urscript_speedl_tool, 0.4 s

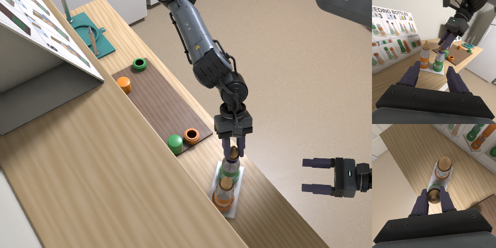R 146 1026 569, 9 91 -40, -97 0 -23, 30. L 340 1016 494, -96 21 17, 18 0 98, 66. Base. Camera 1197, 1 84 54, 100 -1 0

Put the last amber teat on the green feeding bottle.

speedl(in_tool([-0.017, -0.001, 0.038, 0.00, 0.00, 0.00]), a=5) # right
rq_move(125) # right
speedl(in_tool([0.000, 0.000, 0.000, 0.00, 0.00, 0.00]), a=5) # left
rq_move(76) # left
set_base([0.000, 0.000, 0.000])
